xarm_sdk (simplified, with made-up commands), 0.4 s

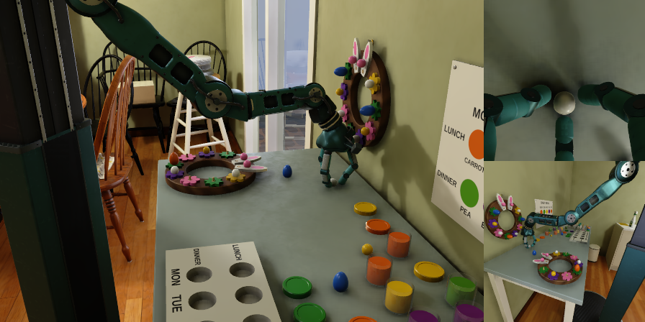R 528 351 18, 0 0 -100, -96 -27 0, 31, tips 0 -24 152, 21 12 152, -20 12 153. Base. Camera 713 -779 521, -35 86 -37, 93 36 -2
arm.set_servo_cartesian([527.6, 350.6, 18.0, -180.0, 0.2, -74.5])
arm.set_gripper_position(176)
arm.move_thumb(0.0, -23.6, 152.5)
arm.move_index(20.7, 12.0, 152.1)
arm.move_middle(-20.2, 11.7, 152.7)
base.move(0.0, 0.0, 0.0)

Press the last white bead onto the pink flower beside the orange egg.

arm.set_servo_cartesian([527.6, 350.7, 18.5, -179.9, 0.2, -74.5])
arm.set_gripper_position(104)
arm.move_thumb(0.0, -16.2, 152.5)
arm.move_index(15.4, 9.2, 152.2)
arm.move_middle(-13.2, 7.5, 152.8)
base.move(-0.1, 0.0, 0.0)
